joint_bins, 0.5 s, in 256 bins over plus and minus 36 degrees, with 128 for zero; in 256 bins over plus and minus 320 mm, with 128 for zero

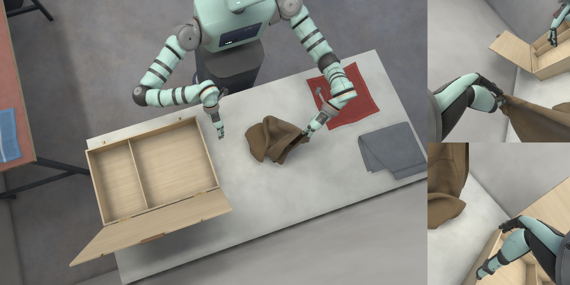R joints 59 69 -30 132 100 -117 104, 453 -220 1045, 1 0 -100, 100 0 1, 81, tips 13 -10 103, 18 89 104, 3 90 105. L joints 75 34 -14 80 101 -95 15, 617 88 1160, 20 -28 -94, -53 78 -34, 0, tips 14 -40 102, 18 -46 105, 2 -42 103. Torso joints 237. Base. Camera 749 -350 2243, -19 7 -98, 32 95 1

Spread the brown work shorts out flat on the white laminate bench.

137 135 101 119 115 155 117 255 128 128 128 128 128 128 128 128 128 125 130 114 113 131 144 114 0 128 128 128 128 128 128 128 128 128 145 128 128 128
